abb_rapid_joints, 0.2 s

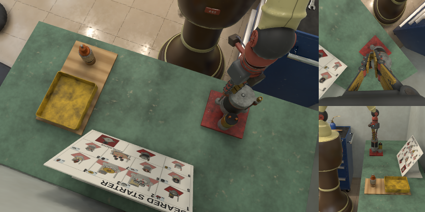R joints -10 16 37 93 0 33 -32, 560 99 1052, 1 0 -100, -68 74 -1, 11. Torso joints 405. Base. Camera 871 -75 1741, -27 -5 -96, -23 97 1
MoveAbsJ [-10.5,16.2,36.5,93.5,0.0,33.0,-32.0], vmax, fine, tool0;
g_MoveTo 10.7;
Set_torso [405.2];
Set_base [0.0,0.0,0.0];

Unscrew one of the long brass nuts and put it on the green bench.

MoveAbsJ [-10.6,16.4,36.4,93.4,-0.5,33.4,-62.4], vmax, fine, tool0;
g_MoveTo 0.0;
Set_base [0.2,0.0,0.0];
